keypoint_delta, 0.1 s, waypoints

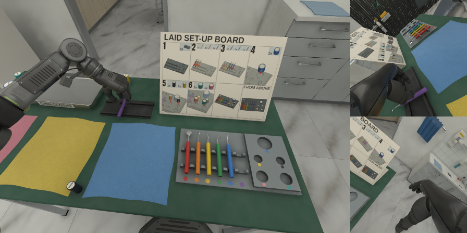R 491 252 270, 0 100 0, 10 0 100, 96, tips 15 -12 123, 21 106 124, 4 106 125, -13 107 122, -28 104 102. L -207 453 427, 1 100 0, -100 1 9, 8, tips 15 -30 124, 15 -64 126, 7 -44 74, -10 -40 66, -22 -40 59. Base. Head 6 49. Camera 517, 0 78 62, 100 1 0

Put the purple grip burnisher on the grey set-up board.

R500500500501499499500500499 L487518530494500501502500499t500500500i500501500m500500500r500500499l500500500 B500500500 E501500
